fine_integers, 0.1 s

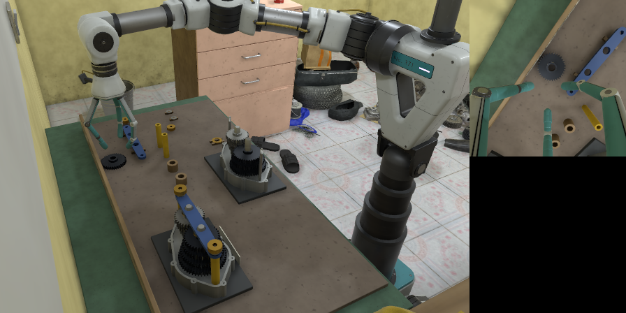R 708 -401 956, 0 0 -100, -100 -5 0, 56, tips 0 -35 199, 30 17 199, -30 17 199. Base. Camera 912 560 1563, -42 -70 -57, -86 51 1
70768,-40101,95569,22722,-21670,62,5628,0,-3515,19930,2958,1729,19914,-2966,1703,19941,0,0,0

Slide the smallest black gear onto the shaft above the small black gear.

70939,-40867,95221,24110,-20123,38,8058,0,-4700,19963,4099,2326,19914,-4084,2406,19940,-3,-9,2
